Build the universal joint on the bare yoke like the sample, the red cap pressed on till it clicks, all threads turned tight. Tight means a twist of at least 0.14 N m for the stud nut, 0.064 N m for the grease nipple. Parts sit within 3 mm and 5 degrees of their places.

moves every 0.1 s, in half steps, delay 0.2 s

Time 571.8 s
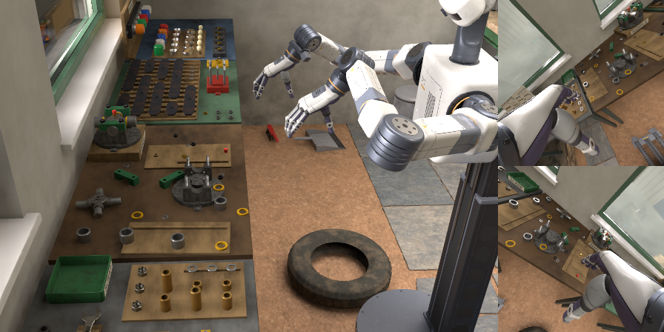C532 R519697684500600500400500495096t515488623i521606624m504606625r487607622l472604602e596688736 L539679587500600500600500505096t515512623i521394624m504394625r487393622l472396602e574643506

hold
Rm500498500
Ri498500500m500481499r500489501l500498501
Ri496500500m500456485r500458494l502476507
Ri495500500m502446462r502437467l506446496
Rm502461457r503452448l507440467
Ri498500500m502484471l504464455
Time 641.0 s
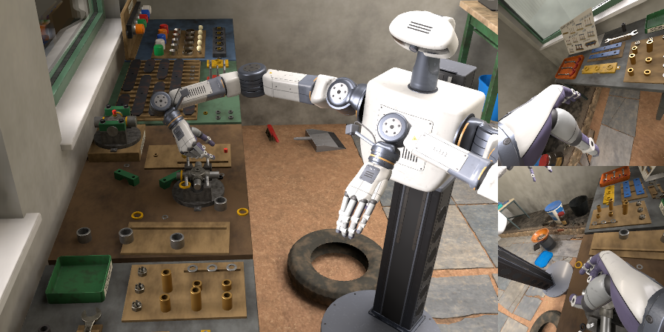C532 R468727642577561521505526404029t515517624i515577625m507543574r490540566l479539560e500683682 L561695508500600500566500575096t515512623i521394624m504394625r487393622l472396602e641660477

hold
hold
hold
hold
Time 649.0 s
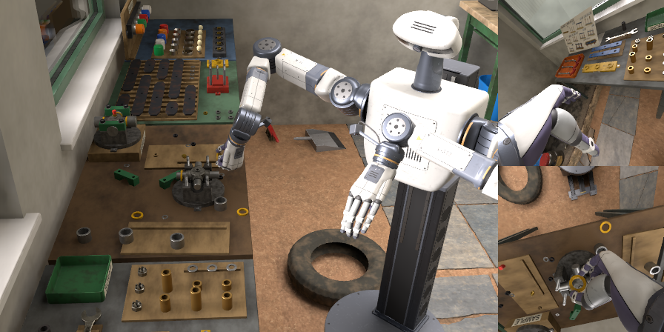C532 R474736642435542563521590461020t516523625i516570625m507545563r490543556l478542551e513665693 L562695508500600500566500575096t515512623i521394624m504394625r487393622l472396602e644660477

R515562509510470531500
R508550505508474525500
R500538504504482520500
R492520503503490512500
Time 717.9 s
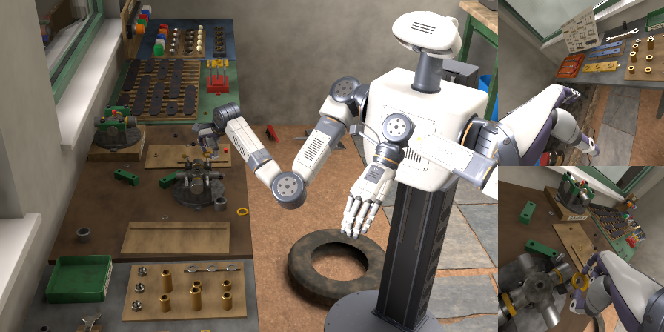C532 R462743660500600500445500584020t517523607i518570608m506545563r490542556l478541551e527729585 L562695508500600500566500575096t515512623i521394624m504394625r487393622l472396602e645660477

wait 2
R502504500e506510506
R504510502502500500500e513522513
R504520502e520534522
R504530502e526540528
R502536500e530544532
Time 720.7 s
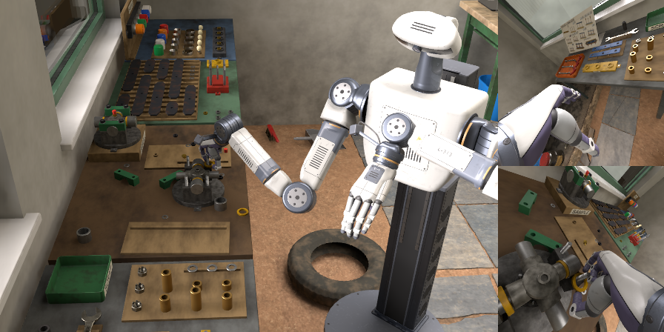C532 R464753660500600501445500584028t516517607i517576608m506544574r490541566l479539559e536742596 L562695508500600500566500575096t515512623i521394624m504394625r487393622l472396602e644660477

R500492500
R500482500
R502466494500494500500
R507450487500484500500
R514442475500468500500
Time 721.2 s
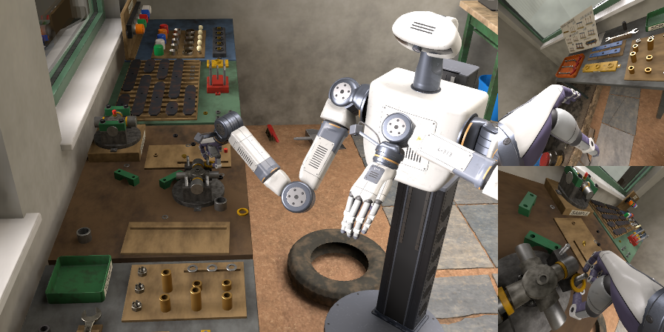C532 R464751660500600501445500583029t516516607i517577608m506544574r490541566l479539560e535742595 L562695508500600500566500575096t515512623i521394624m504394625r487393622l472396602e644660477

R521438467500454500500
R525436460498444500500
R527440458498444500500
R528452454500444500500
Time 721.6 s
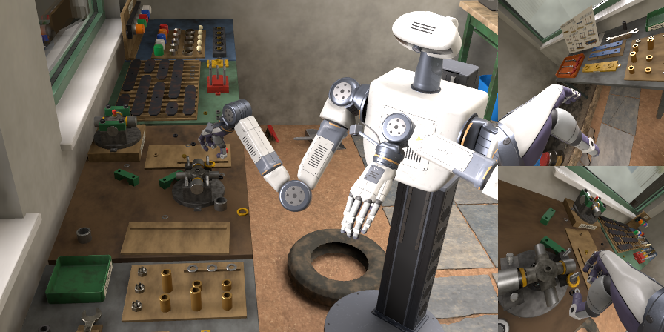C532 R467738655500600501425499566029t516516607i517577608m506544574r490541566l479539560e533740595 L562695508500600500566500575096t515512623i521394624m504394625r487393622l472396602e644660477

R530464448500444500500
R535478442498444498500
R539492437498444498500
R541500433498442500500e522494470
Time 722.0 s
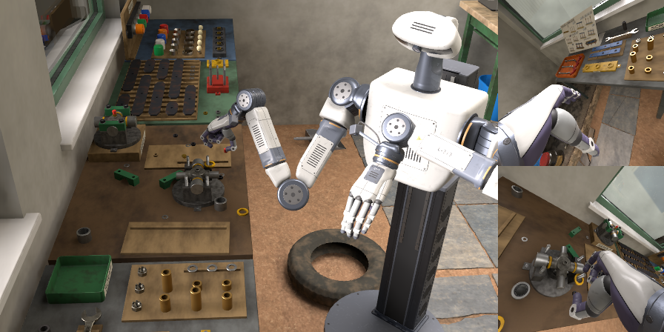C532 R473729644500600501405499530029t516516607i517577608m506544574r490541566l479539560e531739595 L562695508500600500566500575096t515512623i521394624m504394625r487393622l472396602e644660477

R541506435498442500500e520460427
R535518442498444500500e519442411
R530534450500446498500e520442421
R523554464500444498500e517452439
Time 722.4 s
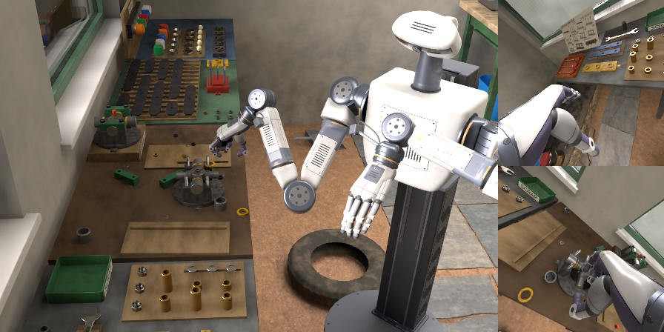C532 R482729630499600500401499488029t516516607i517577608m506544574r490541566l479539560e535736587 L562695508500600500566500575096t515512623i521394624m504394625r487393622l472396602e644660477

R518566469500442500500e512458455
R516572473500442500500e503456462
R518574471500442500500e494450467
R518574471500442500500e486452475
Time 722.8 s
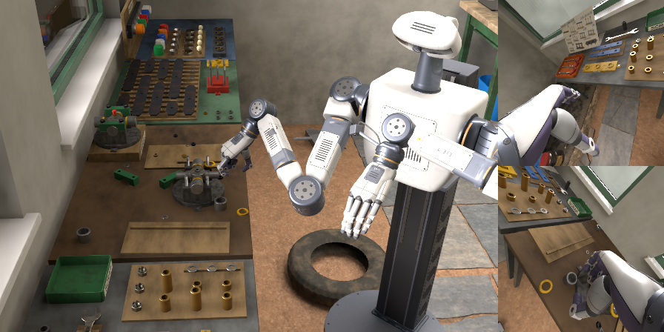C532 R487741622500600500414500449029t516516607i517577608m506544574r490541566l479539560e538725573 L562695508500600500566500575096t515512623i521394624m504394625r487393622l472396602e644660477

R516572473502444500500e485462483
R514568477502452500500e487474491
R511560483500462500500e488482495
R507542490500478500500e490488499
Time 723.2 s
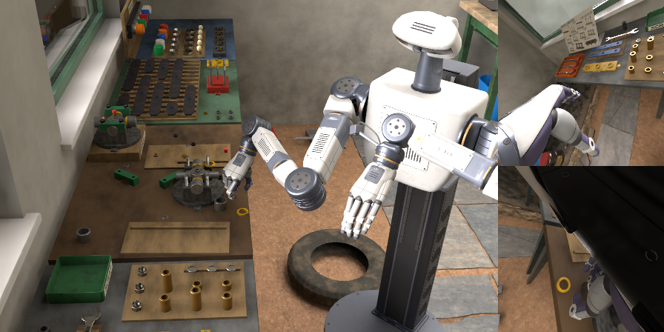C532 R490757616500600500442500419029t516516607i517577608m506544574r490541566l479539560e536716568 L562695508500600500566500575096t515512623i521394624m504394625r487393622l472396602e644660477

R502524496500490500500e494492500
R500510500e496494500
R500502500
hold
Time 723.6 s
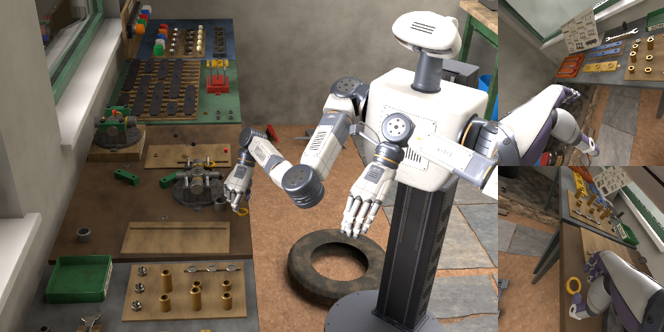C532 R492765614500600500455500411029t516516607i517577608m506544574r490541566l479539560e535713567 L562695508500600500566500575096t515512623i521394624m504394625r487393622l472396602e645660477

hold
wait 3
R500514502e492492499
R500526502502500498500e486484499
R498530502e486484499
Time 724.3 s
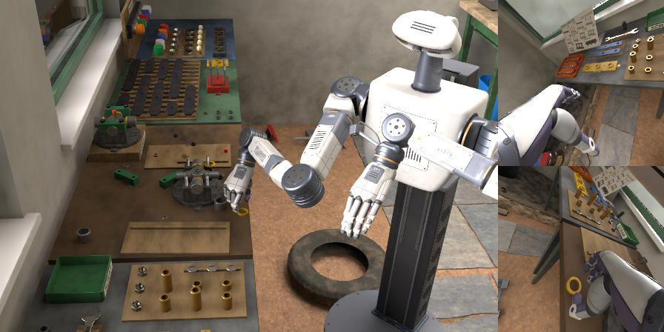C532 R492765615500600500454500411029t516516607i517577608m506544574r490541566l479539560e534712567 L562695508500600500566500575096t515512623i521394624m504394625r487393622l472396602e645660477

R498528500e490490501
R500522500e492492501
R500514500e492492501
Re496494500
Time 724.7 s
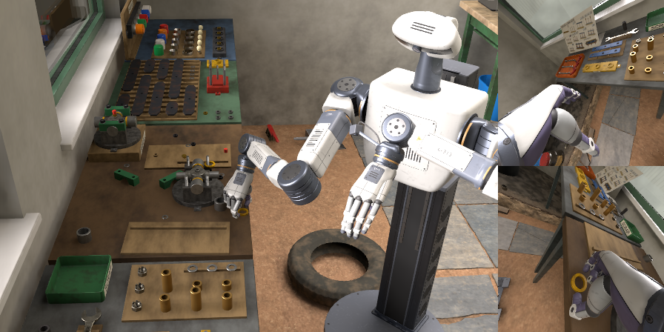C532 R492771615501600500454501411029t516516607i517577608m506544574r490541566l479539560e532710567 L562695508500600500566500575096t515512623i521394624m504394625r487393622l472396602e645660477

R500506500500500500500i499501500
hold
hold
R500506500t500505499i500496500
Rt501506500
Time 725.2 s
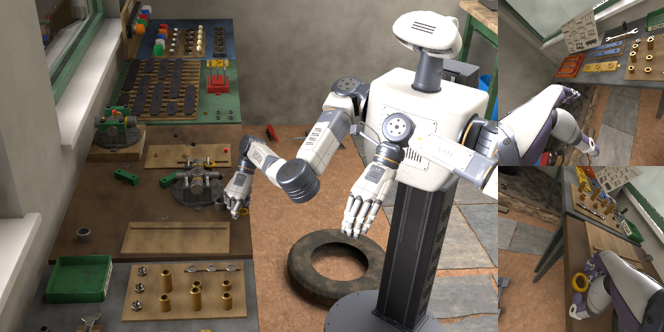C532 R492772615500600500454501411029t516516607i516577607m506544574r490541566l479539560e531708567 L562695508500600500566500575096t515512623i521394624m504394625r487393622l472396602e644660477

Ri501495501
Ri501496501
Ri500496501
Ri500500501
Rt500503499i500495499m500500499r500500499l500500499
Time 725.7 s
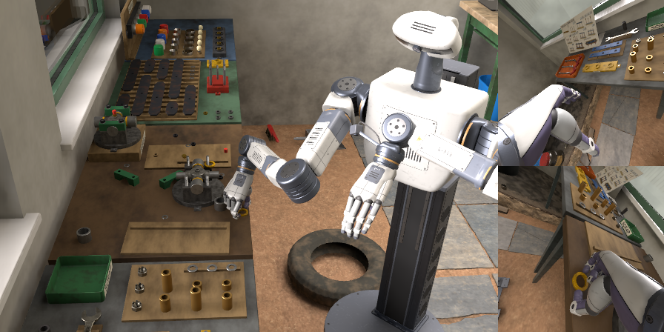C532 R491772615500600500454500411022t517522607i517572607m506544574r490541566l479539560e531708567 L562695508500600500566500575096t515512623i521394624m504394625r487393622l472396602e644660477

Rt501509497i502490496m500500497r500500497l500500497
Rt501514495i503486494l501500497
Rt501513496i502487495m500500497r500500497
Rt501515496i502485495m500500497r500500497l501501498
Rm500500497l501500498
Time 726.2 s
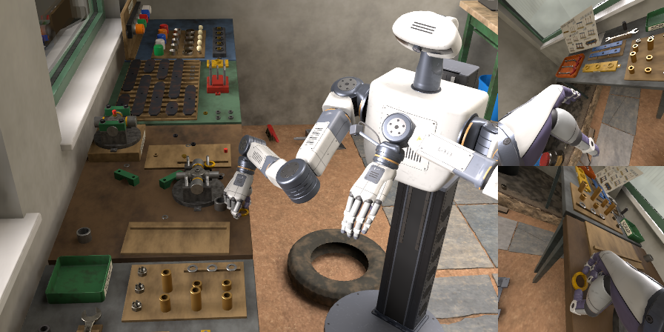C532 R492772615500600500454500411020t517523606i517570606m506544572r490541564l479539557e531708567 L562695508500600500566500575096t515512623i521394624m504394625r487393622l472396602e644660477

Rm500500497r500500497l500500498
Rt502515495m500500497l500500498
R500498502m500500497r500500497l500500498e494492500
R500490502e488480497
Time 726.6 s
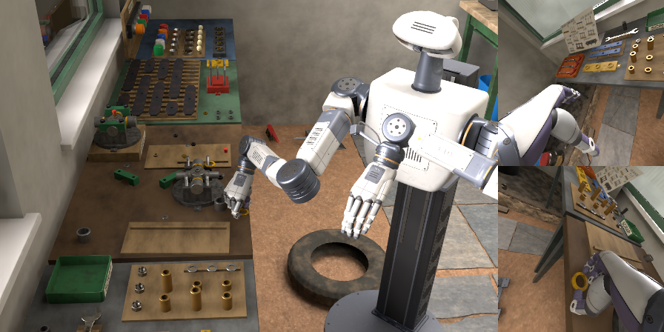C532 R492772615500600500454501411020t516523607i517570607m506544568r491540560l479540555e531708567 L562695508500600500566500575096t515512623i521394624m504394625r487393622l472396602e645660477

R496474502500498500500t501514495i502487495m500500497r499501498l500501498e480464496
R494458502500494500500t500509497i501492497e472450498
R484440503500482500500t500507498i501494498m500501498r500501499e460438505
R473428506500472500500r500501499l500501499e449428516
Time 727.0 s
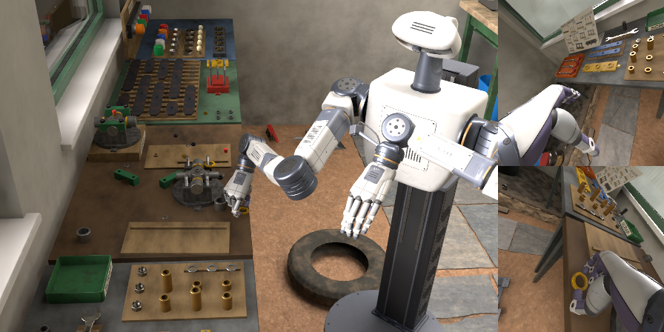C532 R491769615501600500455501411019t517523607i517570607m506544565r490541558l479540552e528704567 L562695508500600500566500575096t515512623i521394624m504394625r487393622l472396602e644660477

R463424509500464500500t500508497i501492497e444414522
R457422511500458500500t500507497i501493497r500501499e443408532
R455426513500456498500t500505498i501495498r500502499e451410532
R451434514500458498500t501505499i501494499e457420539 Le500500500
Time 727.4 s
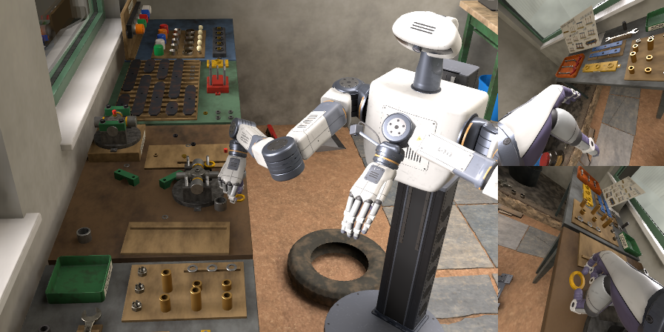C532 R486755616500600501472501404017t517524606i517568607m506545563r490542556l478542551e518689569 L562695508500600500566500575096t515512623i521394624m504394625r487393622l472396602e645660477

R439456515500458498500t501505499i501495499e454434551
R428478519500458500500t501500502i500499503m500499512r500497511l501497509e453446559
R418492522500456500500t500501502i500498503e450454570
R436498517500468500500t500502502i500498502e463468557
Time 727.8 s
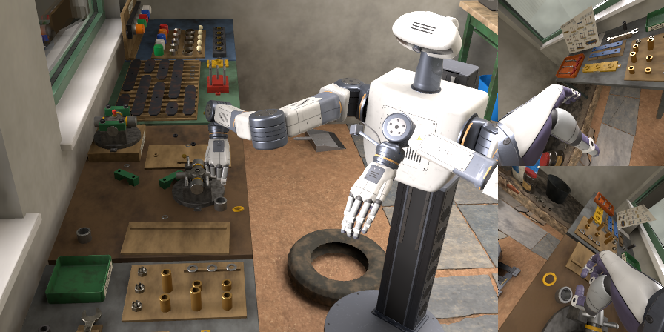C532 R475742619501600501504501400006t518532604i519560605m506545563r490543555l478542551e508672578 L562695508500600500566500575096t515512623i521394624m504394625r487393622l472396602e645659477

R469500506t500504500i500495500m500500502e484480529
Rt500504500i500495500e498492506
Rt500504500i501495500
Ri501495500
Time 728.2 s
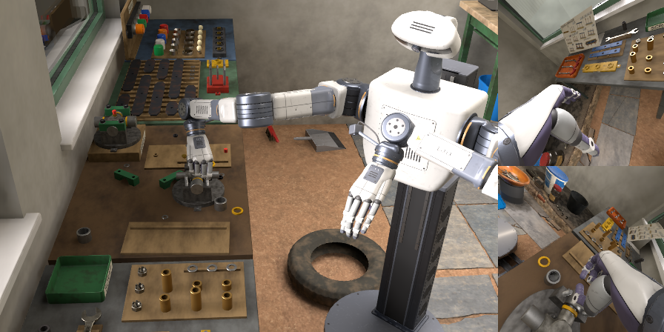C532 R463741623501600501526500404002t518534607i519558608m506544574r490540566l479539560e501665589 L562695508500600500566500575096t515512623i521394624m504394625r487393622l472396602e645660477

R500500500500500500500t500502500
Rt500502500
Rt500504500
Rt500497500i499507500
